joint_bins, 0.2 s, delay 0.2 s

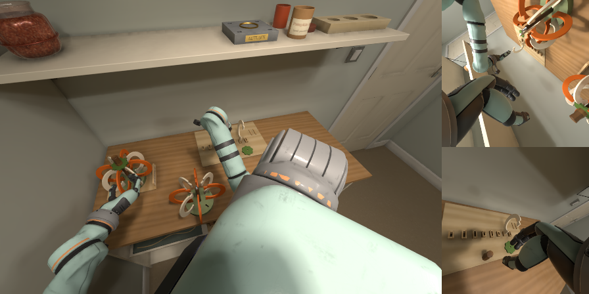R joints 6 7 31 118 18 -128 96, 309 -508 219, 7 0 -100, -1 -100 0, 25, tips 13 20 104, 18 58 105, 4 58 105. L joints 26 16 -51 111 31 -39 -60, 411 -109 305, 90 -36 -25, 38 92 2, 35, tips 12 -15 104, 18 -63 105, 3 -63 105. Torso joints 441. Base. Head -57 49. Camera 35 -66 750, 36 -55 -76, -84 -55 0

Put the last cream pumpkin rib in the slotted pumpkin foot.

139 143 149 97 117 147 141 81 128 128 128 128 128 128 128 128 128 128 128 128 128 128 128 128 113 128 128 128 128 128 128 128 128 128 128 128 128 128 128 128
